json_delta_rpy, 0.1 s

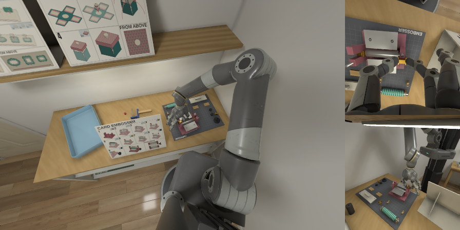R 421 269 126, -11 -10 -99, -71 71 1, 17, tips 0 -22 175, 30 95 176, 0 18 177, -30 95 176. Base. Head 20 61. Camera 2 179 978, 46 17 -87, 35 -94 0

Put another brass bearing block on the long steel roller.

{"arm": {"position": {"x": 0.1, "y": -0.5, "z": -6.2}, "rotation": {"roll": 0.1, "pitch": 0.3, "yaw": 0.0}, "grip": 0.02}}
